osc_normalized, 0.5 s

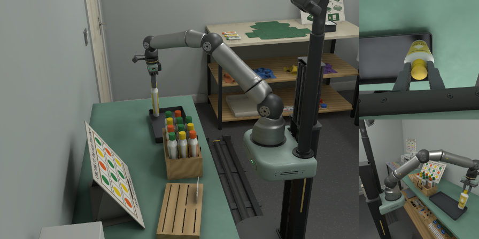R 532 -433 202, 0 0 -100, 7 -100 0, 28. Base. Camera 582 1543 1032, -8 -88 -47, -99 11 -4

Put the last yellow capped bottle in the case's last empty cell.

[-0.014, 0.045, 0.663, 0.000, 0.002, -0.014, 0.67, 0.000, 0.000, 0.000]
